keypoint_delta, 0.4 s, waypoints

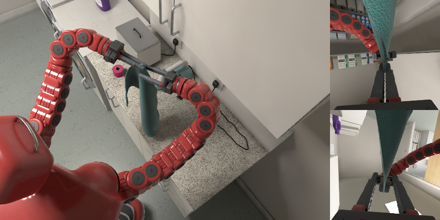R -74 757 576, -87 9 49, -49 0 -87, 36. L -84 727 580, 89 24 -39, 41 0 91, 3. Camera 1290, 0 88 47, 100 0 0

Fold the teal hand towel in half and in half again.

R500500500482501469518501532 L500500500498500496501500504
